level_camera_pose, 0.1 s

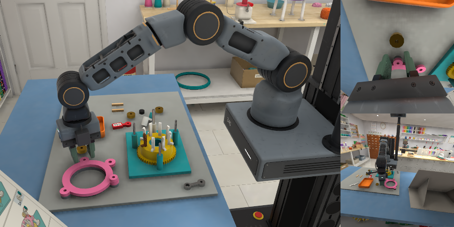R -218 536 678, 1 100 1, 88 -1 47, 33. Base. Camera 573, 1 52 86, 100 -3 0
R446634419501600501588499547033 B500500500

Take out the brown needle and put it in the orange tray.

R451628419500600501574499567016
